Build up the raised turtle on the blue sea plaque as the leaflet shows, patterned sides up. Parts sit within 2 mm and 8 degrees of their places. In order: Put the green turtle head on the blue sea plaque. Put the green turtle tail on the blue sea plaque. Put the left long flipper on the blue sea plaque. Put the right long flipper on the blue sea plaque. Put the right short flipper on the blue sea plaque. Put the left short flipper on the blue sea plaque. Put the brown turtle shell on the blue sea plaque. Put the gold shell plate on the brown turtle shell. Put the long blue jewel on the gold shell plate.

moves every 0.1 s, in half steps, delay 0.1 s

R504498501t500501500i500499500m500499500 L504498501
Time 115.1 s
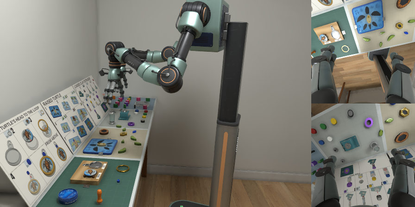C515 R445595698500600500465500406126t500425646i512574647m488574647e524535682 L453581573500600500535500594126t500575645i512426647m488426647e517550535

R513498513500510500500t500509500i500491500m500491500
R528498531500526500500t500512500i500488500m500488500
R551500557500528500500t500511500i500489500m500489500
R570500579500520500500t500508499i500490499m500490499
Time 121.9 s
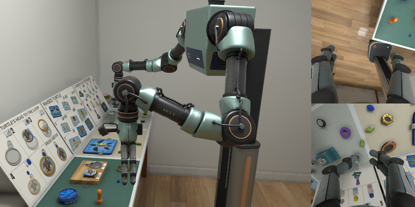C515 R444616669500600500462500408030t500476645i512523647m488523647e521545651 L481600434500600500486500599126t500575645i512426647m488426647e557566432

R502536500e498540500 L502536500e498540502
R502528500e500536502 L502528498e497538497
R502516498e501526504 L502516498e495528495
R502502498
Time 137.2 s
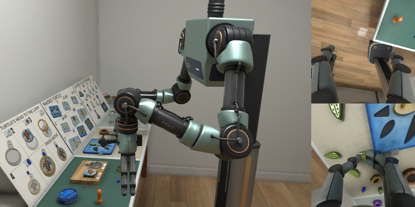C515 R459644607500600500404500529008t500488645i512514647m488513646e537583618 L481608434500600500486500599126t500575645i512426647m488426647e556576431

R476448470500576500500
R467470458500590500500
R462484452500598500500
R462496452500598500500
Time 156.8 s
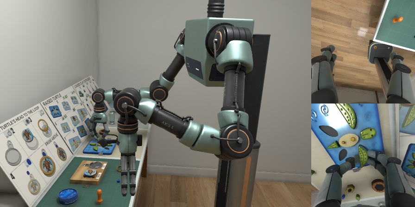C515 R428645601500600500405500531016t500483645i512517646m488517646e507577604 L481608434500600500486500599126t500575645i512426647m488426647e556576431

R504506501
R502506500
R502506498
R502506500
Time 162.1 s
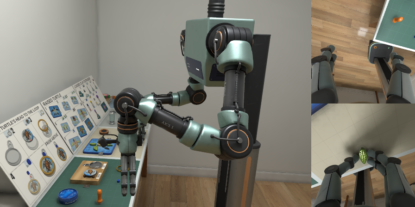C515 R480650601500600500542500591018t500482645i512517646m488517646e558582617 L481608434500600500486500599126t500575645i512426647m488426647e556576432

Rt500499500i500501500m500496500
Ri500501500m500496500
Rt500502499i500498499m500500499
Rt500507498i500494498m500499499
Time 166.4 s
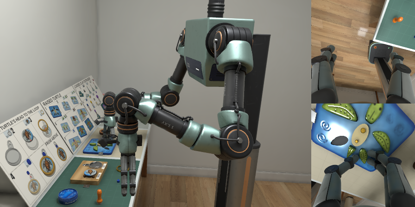C515 R442648597500600500446500584021t500480645i512519646m488517646e521583604 L481608434500600500486500599126t500575645i512426647m488426647e556576431

R502494500t500498500m500501500
R502482500502500500500m500502500
R505462505502490500500t500499500i500500501m500502500
R510440512500474500500t500501500i500499500m500502500
R514438520500450498500t500501500i500499500
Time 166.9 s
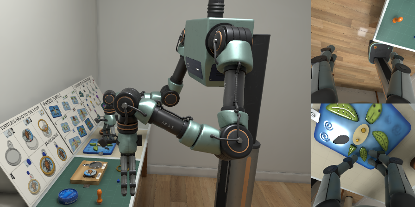C515 R442644597500600500443500582024t500478645i512521647m488519646e522583605 L481608434500600500486500599126t500575645i512426647m488426647e556576431

R516458522500424498500
R517476524498408498500
R517480526498402500500
R517482524500402500500
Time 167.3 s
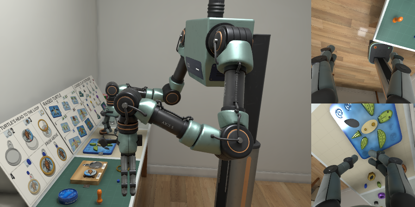C515 R446634602500600500406500534024t500479645i512520647m488520646e525582613 L481608434500600500486500599126t500575645i512426647m488426647e556576431

R519484525500402500500
R519486527500402498500
R519488527500400498500
R519488527498402500500
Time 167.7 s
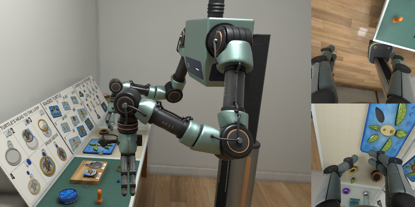C515 R449631607500600501404500471024t500479645i512520647m488520646e527581619 L481608434500600500486500599126t500575645i512426647m488426647e556576431

R519488527498402500500
R519488527500402500500
R521488527500400500500
R521488527500400500500
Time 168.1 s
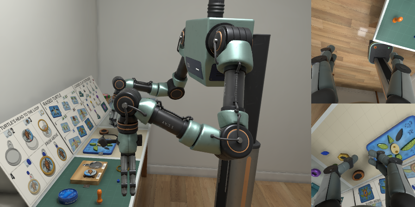C515 R453629613500600500458500409024t500479645i512520647m488520646e532577629 L481608434500600500486500599126t500575645i512426647m488426647e556576431

R519490527500402498500
R519490527500402498500
R521490527500400500500
R519488527500406500500
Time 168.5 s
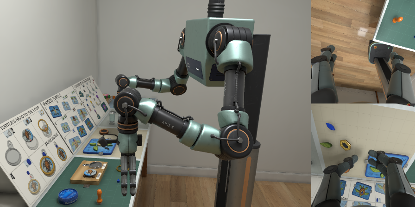C515 R457627618501600501521500402024t500479645i512520647m488520646e534573636 L481608434500600500486500599126t500575645i512426647m488426647e556576431

R517490524500416500500
R521488527500428500500
R525486536500442500500
R523486534500460500500
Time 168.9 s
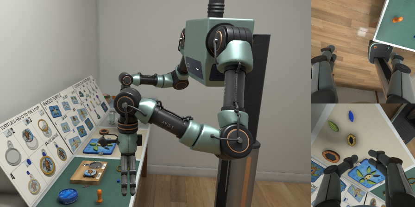C515 R461625624500600501575501434024t500479645i512520647m488520646e537566645 L481608434500600500486500599126t500575645i512426647m488426647e556576431

R513492515498484500500
R505498503
hold
hold
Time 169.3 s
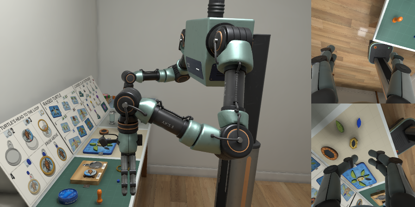C515 R464623628500600500585500448024t500479645i512520647m488520646e539559652 L481608435500600500486500599126t500575645i512426647m488426647e556576431

hold
hold
B497495504
B491486512
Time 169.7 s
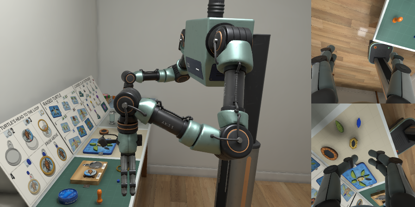C515 R463624628500600500586500448024t500479645i512520647m488520646e539559653 L482608434500600500485500599126t500575645i512426647m488426647e557576432

R503498503 B484476521
B479468528
B474459535
B470452541
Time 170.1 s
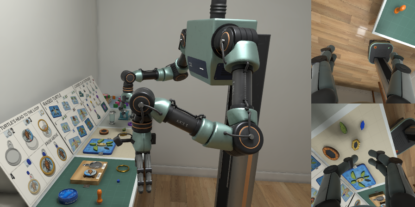C515 R463623632500600500589500454024t500479645i512520647m488520646e537558660 L494608440500600500479500598126t500575645i512426647m488426647e566576440

B468448545
B467445548
B466443549
B465443549
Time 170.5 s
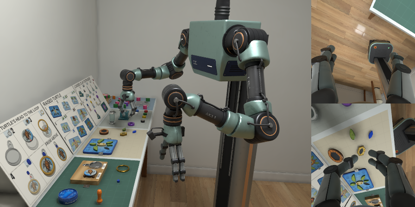C515 R460623643500600500595500468024t500479645i512520647m488520646e528559684 L521608458500600500464500593126t500575645i512426647m488426647e594576472

B467447545
B470452542
B474458537
B478465530
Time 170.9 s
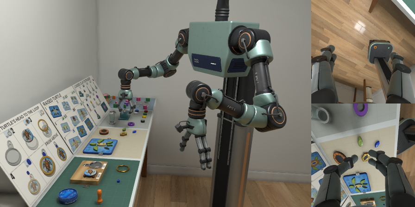C515 R456624652500600500598500481024t500479645i512520647m488520646e519559700 L540607477500600500452500588126t500575645i512426647m488426647e611576499

B483473524
B489483515
B495493507
hold
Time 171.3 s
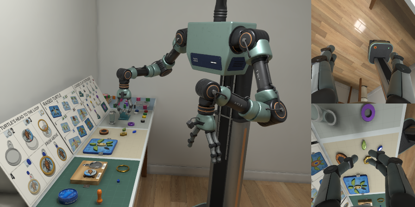C515 R454624655500600500599500485024t500479645i512520647m488520646e515559706 L547607484500600500448500585126t500575645i512426647m488426647e616576509

hold
hold
hold
hold
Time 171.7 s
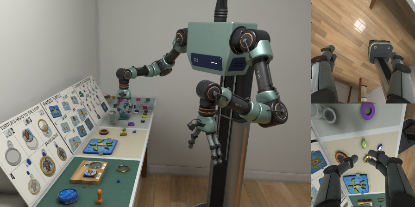C515 R454623654500600500599500486024t500479645i512520647m488520646e514559706 L547608483500600500448500585126t500575645i512426647m488426647e617576510

hold
hold
hold
R504522501
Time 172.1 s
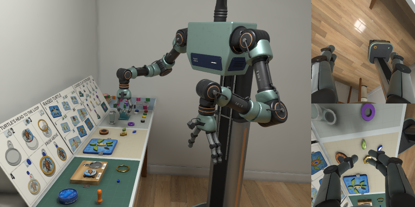C515 R454624655500600500599500486024t500479645i512520647m488520646e514559706 L547608483500600500448500585126t500575645i512426647m488426647e617576510

R505546503
R505558505
R503558505
R503552503
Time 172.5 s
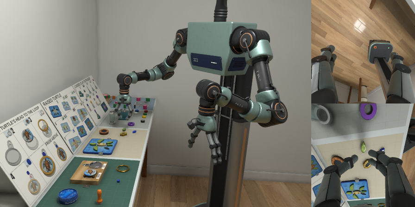C515 R455635655500600500599500486024t500479645i512520647m488520646e519566701 L547608483500600500448500585126t500575645i512426647m488426647e617576510

R503540503
R502522502
R502508500
R502502500
